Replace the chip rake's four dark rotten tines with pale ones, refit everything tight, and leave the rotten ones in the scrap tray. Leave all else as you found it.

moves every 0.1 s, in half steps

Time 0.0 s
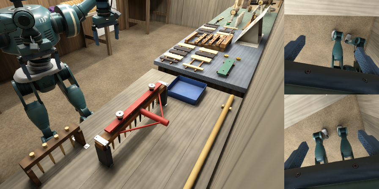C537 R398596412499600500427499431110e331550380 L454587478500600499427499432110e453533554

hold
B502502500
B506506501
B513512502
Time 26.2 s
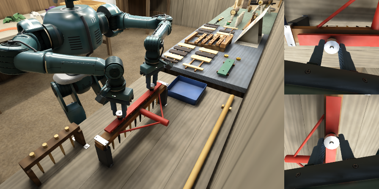C537 R476628383500600500402500522031e402560375 L510626431499600501434500425031e529573504

R497500500500388500500 L502498496499386496500e499498499
R497500500500386500500 L502498496499386496500
R497500500500384500500 L502498496500384497500
R497500500499386501500 L503498497499384499500e499496499
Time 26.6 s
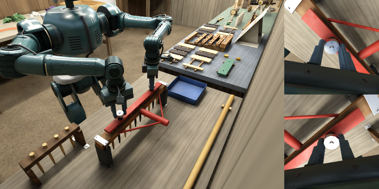C537 R476627383500600500418500443031e401563374 L510626431499600501512501401031e529574504

R497500500499388501500 L503498497499388499500
R497500500499404501500 L501498499500404497500
R497500500499426501500 L501498499500426497500
R497500500500458500500 L501498499499458499500
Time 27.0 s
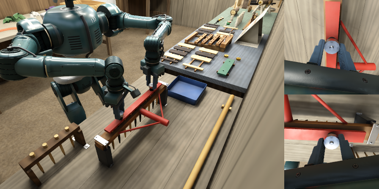C537 R476627383500600500474500404031e401564374 L510626431499600501573501431031e529574503

L501498499499484499500
R497500500499498501500
hold
R497500500500506500511 L501498499499504499510
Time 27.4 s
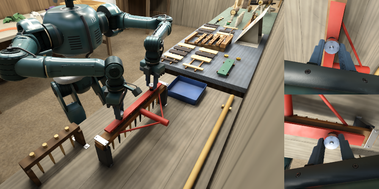C537 R476627383500600500481500402031e401564374 L510626431499600501577501436031e529574503

R497500500500528500500 L501500499499528499500e499490501
R500500500500556500500 L501500499499558499500
R500500500500586500500e503488503 L500500500500586500500
R500500500500604500500 L501498501501604501500
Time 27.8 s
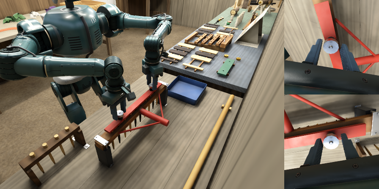C537 R475627383500600500438500422042e401564374 L510626431500600500539500408041e529573504

R500500500501612501500 L500500503501612501500
R501500499503614500500 L500502500500612500500
R501500499501614499500 L500502500500614500500e500498500
R500500500500612500500 L499500501503614500500
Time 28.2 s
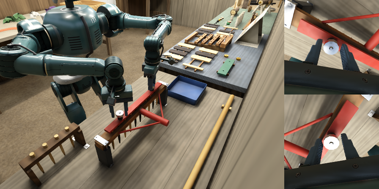C537 R475627383500600500400500494042e401562374 L511626431500600500458500409041e529574504

R499500501500612500500 L499500501501614501500
R500500500500614500500e500488503 L500502500501612501500
R500500500501614499500 L500500500500612500500
R501498499501614499500 L500500500500614500500e500496500
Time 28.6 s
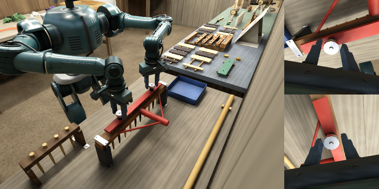C537 R475628383500600500428500569042e402560375 L510626431500600500405500469041e529574504

R500500500501614499500 L500500500501614501500
R500500500500614500500 L500500500501614501500
R500500500500614500500 L500500500500616500500e500500500
R501498499501614499500e501486504 L500500500500616500500
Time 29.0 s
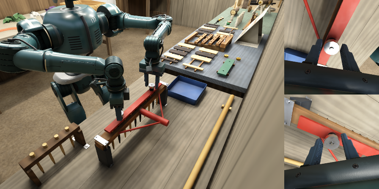C537 R475627383500600500503500600042e402558375 L510626431500600500414500550041e529574504

R500500500501612499500 L500500500501614499500
R500500500501614501500 L500500500503614500500
R500500500500614500500e505484506 L500500500501614501500e500496500
R500500500500616500500 L500500500501614501500
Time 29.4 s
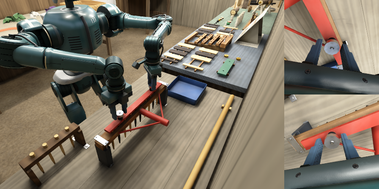C537 R475628383500600500576500565042e403555376 L510626431500600500479500598041e529574504

R501500501501614499500 L500500503500614500500
R501500499501614499500 L500502500500616500500
R500500500501614499500e504482507 L500502500501614501500e500498500
R500500500500614500500 L500500500501614501500
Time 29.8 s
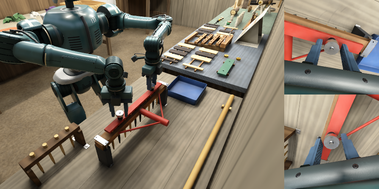C537 R476627383500600500599500487042e403552377 L510627431500600500558500581041e529574504

R500500500500614500500 L500498500500614500500
R500500500503610500500 L500500500500612500500
R500498500501594499500 L500500500501594501500e500498500
R500500500500568500460 L500500500501568501460
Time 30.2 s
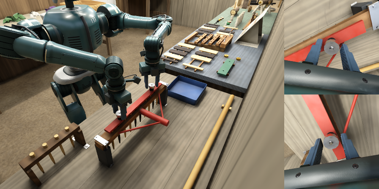C537 R476627383500600500565500424042e404549379 L510626431500600500598500520040e529574504

R500500500500514500460 L500500500500514500500
R500500500500460500460 L500502500499460499500
R499500499500418500500 L500500500499418499500
R499500499499396501500 L500500500500396500500e501496501
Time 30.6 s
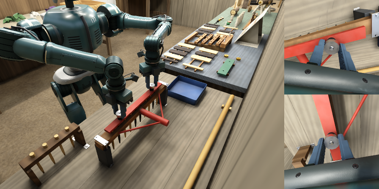C537 R476627383500600500587500450029e404550378 L510626431500600500585500552031e529574504

R500500497499388501500 L500500500500388500500
R500500497499386501500 L500500500499386499500
R500500497497386500500e497510497 L500500500499384499500e500498500
R500500497497386500500 L500500500499386499500
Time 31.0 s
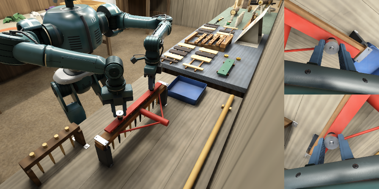C537 R475627383500600500595500530029e403553377 L510626431500600500519500598031e529574504

R500500497497386500500 L500500500499386499500
R500500497499386501500e497510497 L500500500499386499500e500498500
R500500497497386500500 L500500500499386499500
R500500497497386500500 L500500500499386499500
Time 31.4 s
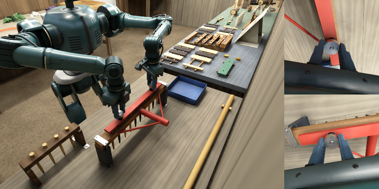C537 R475627383500600501541499591029e402556376 L510626431500600500440500580031e529574504

R500500497497384500500 L500500500499384499500e501498501
R501500499497386500500 L500500500499386499500
R501500499497386500500 L500500500499386499500
R501500499497386500500e500508500 L500500500499386499500e501498501
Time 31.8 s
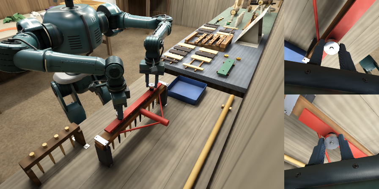C537 R475627383499600501461499592029e402558375 L510626431499600500400499509031e529574504

R501500499499386499500 L500500500497386497500
R500500500499384499500 L499500501499384496500
R500500500499386499500 L499500501500386497500e499498499
R500500500499386499500 L499500501499386499500
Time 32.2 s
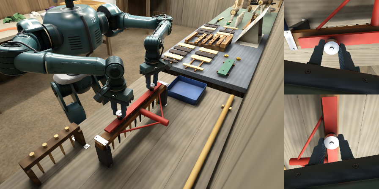C537 R475627383499600501405499532029e402560375 L510626431500600500427500432031e529574504

R500500500499386499500 L499500501499388499500
R500500500499384499500e496508498 L499500501500386500500e499496499
R500500500499386499500 L499500501500386500500
R500500500499388499500 L499500501500386500500
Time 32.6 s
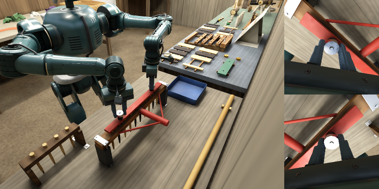C537 R476627383499600500413499451029e402562374 L510626431500600500501500400031e529573504

R499500499499386499500 L499500501500386500500
R499500499499388499500 L499500501499388499500e500496500
R499500499500404500500 L499500501499404499500
R499500499500428500500 L499500501500426500500
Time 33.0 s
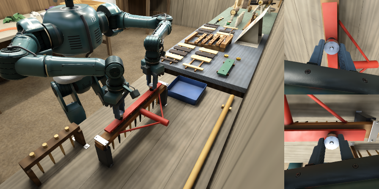C537 R476627383500600500469500405029e402563374 L510626431500600500568500427031e529573504

R499500499500456500500 L499500501500456500500
hold
hold
hold
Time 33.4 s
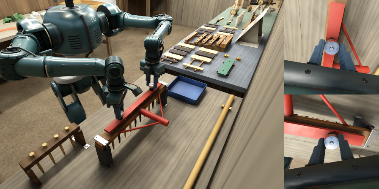C537 R476627383500600500481500402029e402564374 L510626431500600500577500436031e529573504

R499500499500530500512 L500500500500526500510
R499500499500560500500 L500500500500556500500
R500500500500588500500e499498501 L500500500500582500500e500496500
R501500501500604500500 L500500500500596500500
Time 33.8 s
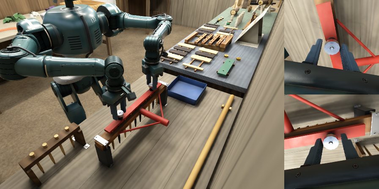C537 R475627383500600500438500421041e401564374 L510626431500600500542500409041e529573504

R501500501500610500500 L500498500500602500500
R500498500501614499500e499486501 L500498500501606501500
R500500500501614499500 L500500500501606501500
R500500500501616499500 L500502500501608501500e500498500
